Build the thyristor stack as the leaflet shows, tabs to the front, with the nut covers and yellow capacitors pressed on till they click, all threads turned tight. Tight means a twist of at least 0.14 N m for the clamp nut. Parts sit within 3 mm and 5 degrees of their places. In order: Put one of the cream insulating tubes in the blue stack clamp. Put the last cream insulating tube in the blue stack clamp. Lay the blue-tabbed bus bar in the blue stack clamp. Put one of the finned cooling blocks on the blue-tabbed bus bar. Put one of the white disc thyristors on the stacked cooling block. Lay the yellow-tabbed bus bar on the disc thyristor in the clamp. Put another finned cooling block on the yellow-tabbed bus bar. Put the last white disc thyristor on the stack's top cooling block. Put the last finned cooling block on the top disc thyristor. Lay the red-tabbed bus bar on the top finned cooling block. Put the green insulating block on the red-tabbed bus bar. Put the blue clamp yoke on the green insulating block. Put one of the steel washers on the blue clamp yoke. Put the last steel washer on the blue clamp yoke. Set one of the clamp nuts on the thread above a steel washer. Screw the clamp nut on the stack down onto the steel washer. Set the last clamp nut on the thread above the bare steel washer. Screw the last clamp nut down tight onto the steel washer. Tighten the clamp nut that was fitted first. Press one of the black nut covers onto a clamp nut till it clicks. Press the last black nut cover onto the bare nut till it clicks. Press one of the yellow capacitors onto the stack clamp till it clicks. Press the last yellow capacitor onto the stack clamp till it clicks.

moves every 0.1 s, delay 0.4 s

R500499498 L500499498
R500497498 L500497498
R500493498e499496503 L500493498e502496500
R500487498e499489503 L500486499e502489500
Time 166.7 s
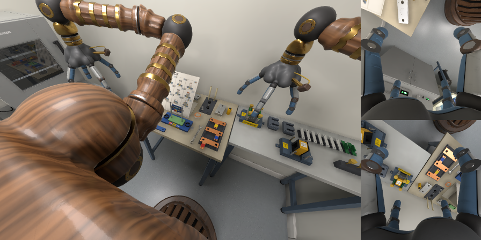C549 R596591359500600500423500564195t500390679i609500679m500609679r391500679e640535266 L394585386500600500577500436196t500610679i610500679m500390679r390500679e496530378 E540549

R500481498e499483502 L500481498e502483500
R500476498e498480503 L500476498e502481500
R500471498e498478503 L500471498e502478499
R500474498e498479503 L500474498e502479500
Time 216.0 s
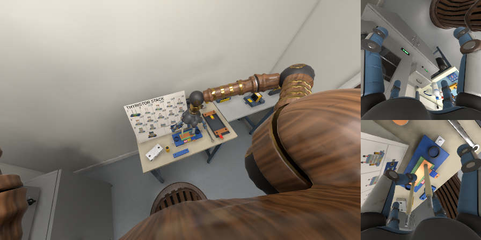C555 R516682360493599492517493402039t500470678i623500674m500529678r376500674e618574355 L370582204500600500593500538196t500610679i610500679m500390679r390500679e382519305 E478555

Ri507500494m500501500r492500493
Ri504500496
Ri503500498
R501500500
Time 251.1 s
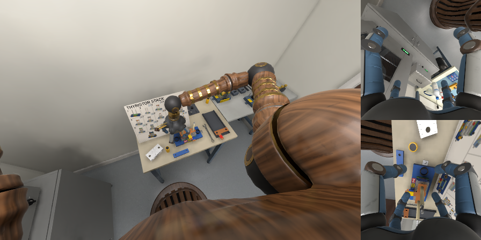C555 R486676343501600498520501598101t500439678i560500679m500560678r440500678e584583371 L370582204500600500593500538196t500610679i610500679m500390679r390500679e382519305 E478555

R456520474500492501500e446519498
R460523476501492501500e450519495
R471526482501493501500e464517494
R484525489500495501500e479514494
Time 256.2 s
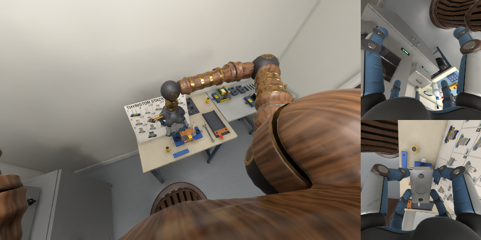C555 R494652348499600500528501596073t500453678i546504678m504545677r455496677e596572368 L370582204500600500593500538196t500610679i610500679m500390679r390500679e382519305 E478555

R512514507501504500500e508507493
R504507502
Rm486477490r522519490
hold
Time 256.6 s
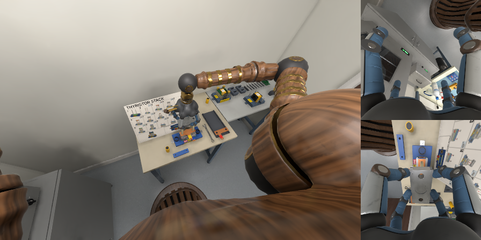C555 R509654357499600499538501593073t500453678i546504678m504545677r455496677e612571359 L370582204500600500593500538196t500610679i610500679m500390679r390500679e382519305 E478555

hold
Rt501517494m484477490
R500499499500500499500
R499499498
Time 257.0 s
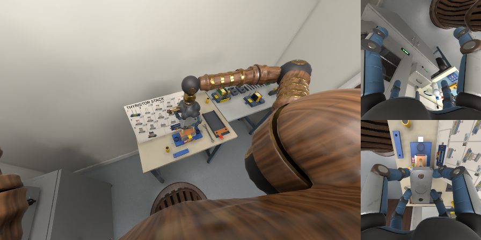C555 R510656358499600500540501592073t500453678i546504678m504545677r455496677e614572358 L370582204500600500593500538196t500610679i610500679m500390679r390500679e382519305 E478555

R499498498
hold
Rt501517494m483477490
hold
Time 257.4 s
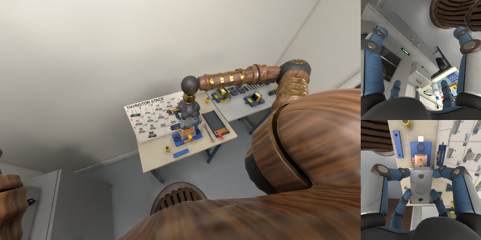C555 R510656357500600500540500592073t500453678i546504678m504545677r455496677e613572359 L370582204500600500593500538196t500610679i610500679m500390679r390500679e382519305 E478555

hold
R499501498501499500500
R498504497501499499500t501517494m482477490
R498509497501499499500
R500512498
R500514499
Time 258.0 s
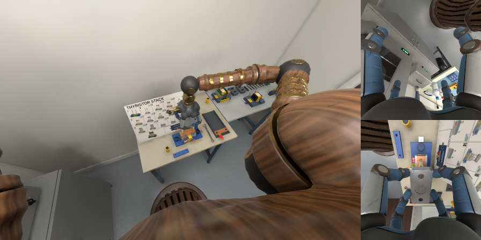C555 R510656357500600500540500592073t500453678i546504678m504545677r455496677e613572359 L370582204500600500593500538196t500610679i610500679m500390679r390500679e382519305 E478555

R501515499
R501517498
R500519499e497511500
R500522499e497512500
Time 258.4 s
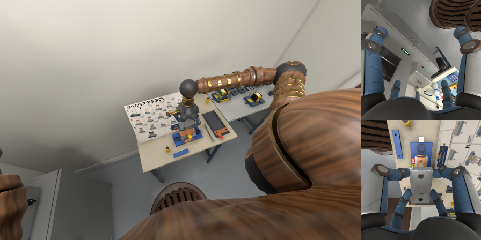C555 R510661357501600501538499592073t500453678i546504678m503545677r455496677e612576359 L370583204500600500593500538196t500610679i610500679m500390679r390500679e382519305 E478555

R500525499e495514500
R500526499e496516499
R500525498e496514499
R501520498
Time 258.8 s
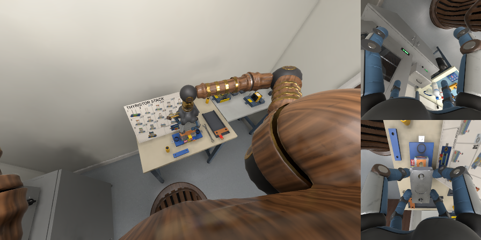C555 R509670357501600501538499592073t500453678i546504678m503545677r455496677e611581359 L370583204500600500593500538196t500610679i610500679m500390679r390500679e382519305 E478555

R500513499
R500506499
Rt501517493m481477489
Rt501517493
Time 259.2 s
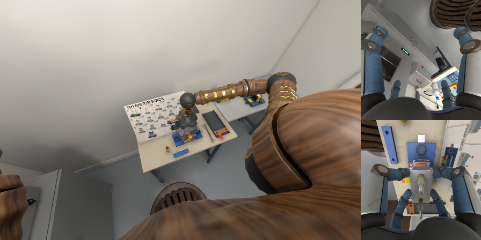C555 R509682357501600500538499592073t500453678i546504678m503545677r455496677e610588358 L370583204500600500593500538196t500610679i610500679m500390679r390500679e382519305 E478555

Rt501517493
R500499499t501513496i478489492m490481493r519510493
Rt500504499i493496498m496494498r506504498
Rt500499500i501500500m500501500r499500500
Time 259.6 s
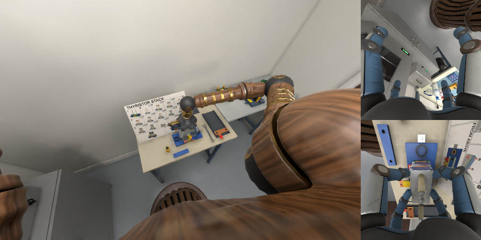C555 R509685357501600501538499592073t500453677i546504678m503545677r455496677e610589358 L370583204500600500593500538196t500610679i610500679m500390679r390500679e382519305 E478555

Rt500499500i501499500r499501500
Rt500498500i501499500m499502500r498501500
Rt500498500i502498500m499502500r498502500
Rt500494500i507497500m498507500r492503500
Rt500488501i513496501m497513501r486504501
Ri512496501r487504501
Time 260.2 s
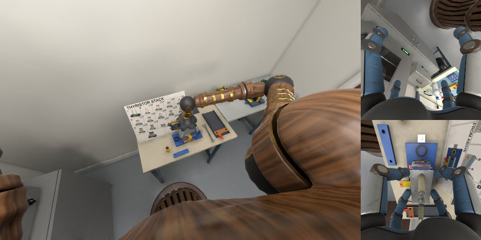C555 R509685357501600501538499592077t500451678i548506678m504547678r453495677e610589358 L370583204500600500593500538196t500610679i610500679m500390679r390500679e382519305 E478555

Rt500495501i506498501m498507501r493502501
hold
Ri500499500
hold
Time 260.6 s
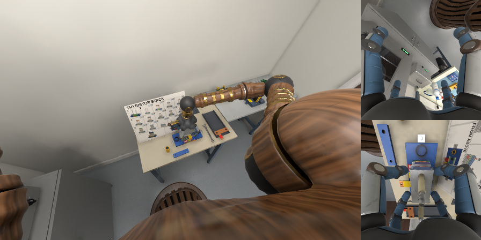C555 R509685357501600501538499592099t500440679i559501679m501558678r441499678e610589358 L370583204500600500593500538196t500610679i610500679m500390679r390500679e382519305 E478555

hold
R501484499t500506500i494500500m499494500r505501500
R500467499t500512500i488500500m499489500r511501500e502481504
R500454499t500513500i487500500m500488500r512500500e502473505
R499448499t500506500i494500500m500494500r511500500e502471505
R493447502t500504500i495500500m500495500r505500500e496470508
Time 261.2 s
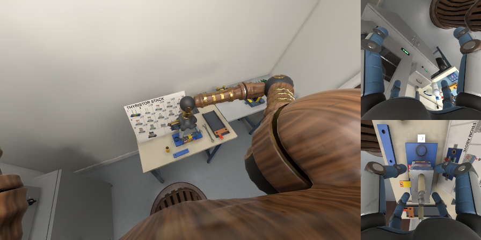C555 R510682357501600501538499592099t500441679i560500679m500560679r440500679e610588358 L370583204500600500593500538196t500610679i610500679m500390679r390500679e382519305 E478555

R486450506500500500500t500503499i496500499m500497499e489473511
R474457512t500509497i487500496m500488497r509500497e477479516
R463466517501500500500t500502499i497500499m500498499r503500499e465484521
R456474520t500506499i491500498m500491498r510500498e456487523
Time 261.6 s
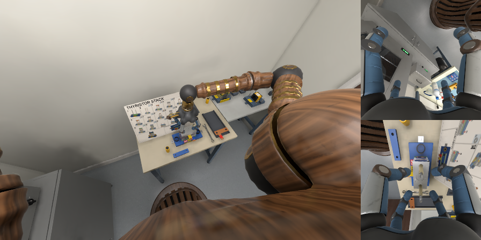C555 R508661358501600501539499592077t500452679i549500679m500549679r453500679e611575360 L370582204500600500593500538196t500610679i610500679m500390679r390500679e382519305 E478555

R454478520501500501500t500496502i505500502m500504502r496500502e456491520
R453480521r496500502e454490518
R454483521502500501500
R453484521
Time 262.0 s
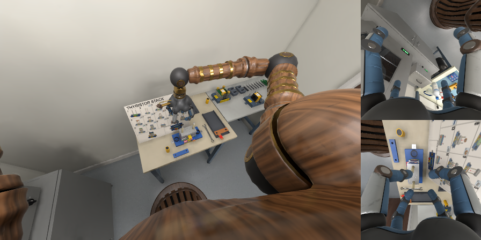C555 R494645364500600502538498592064t500458677i541500677m500542677r459500677e597567368 L370582204500600500593500538196t500610679i610500679m500390679r390500679e382519306 E478555

R453485522502501501500
R453488522502501501500e453496509
R453489523502500502500e454495507
R453491523e454495504
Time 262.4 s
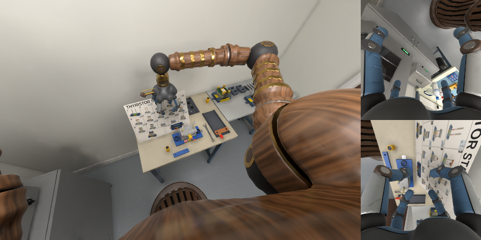C555 R473636374500600503539497592071t500455679i545500679m500545679r455500679e578562375 L370581204500600500593500538196t500610679i610500679m500390679r390500679e382518305 E478555

R453494523503500502500e454497502
R452496523e452500500
R453498524e450503498
R454505524502500501500e451505495
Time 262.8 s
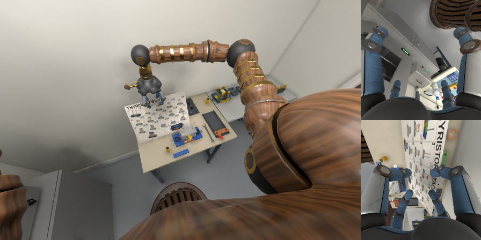C555 R452634384499600504539497592071t500455679i545500679m500545679r455500679e558561377 L370584204500600500593500538196t500610679i610500679m500390679r390500679e382519305 E478555

R455512523503500502500e451509494
R459520522e454513492
R465529521503500502500
R475541517
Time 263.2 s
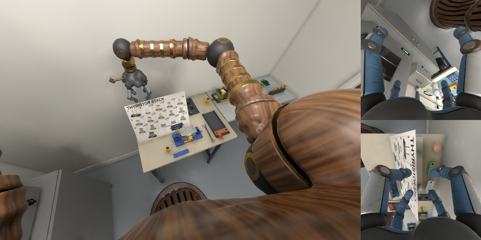C555 R431633394498600506539495592071t500455679i545500679m500545679r455500679e536561376 L370583203500600500593500538196t500610679i610500679m500390679r390500679e382519305 E478555

R486548512503500501500e479527491
R495554508e485527493
R500555505e490530493
R502556504e492534492
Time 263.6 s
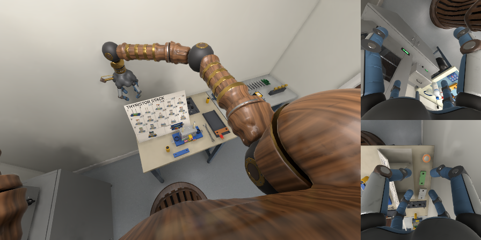C555 R415644403497600507540494592071t500454679i545500679m500545679r455500679e519567372 L370581203500600500593500538196t500610679i610500679m500390679r390500679e383518305 E478555

R501555504e490531490
R501557503e487532488
R501554504e487531486
R502546503e486526487
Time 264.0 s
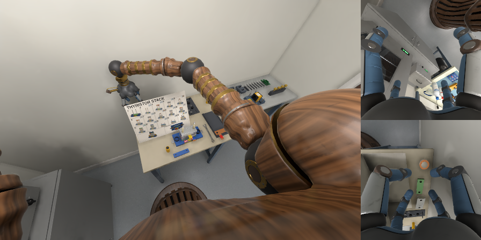C555 R412668406497600509540493592071t500454679i545500679m500546679r455500679e514580369 L370583203500600500593500538196t500610679i610500679m500390679r390500679e383519305 E478555

R503535502
R502518501
hold
R502499500
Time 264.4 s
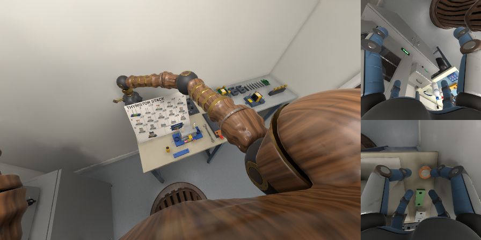C555 R412691408497600509540493592071t500454679i545500679m500546679r455500679e508592364 L370583203500600500593500538196t500610679i610500679m500390679r390500679e383519305 E478555

hold
hold
R502499499
R501506500
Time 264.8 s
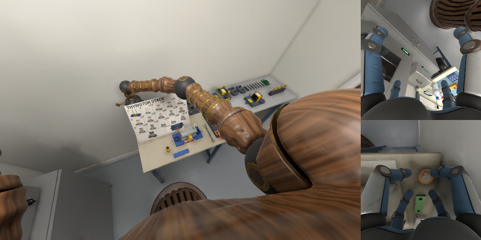C555 R412696408496599510540493592071t500454679i545500679m500546679r455500679e507594363 L370582203500600500593500538196t500610679i610500679m500390679r390500679e383519305 E478555

R500517502
R500523502
R500519501
R501510501
hold
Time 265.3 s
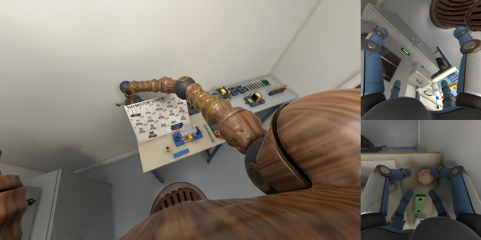C555 R412698409496599510540493591071t500454679i545500679m500546679r455500679e505597361 L370582204500600500593500538196t500610679i610500679m500390679r390500679e383519305 E478555

hold
hold
hold
hold
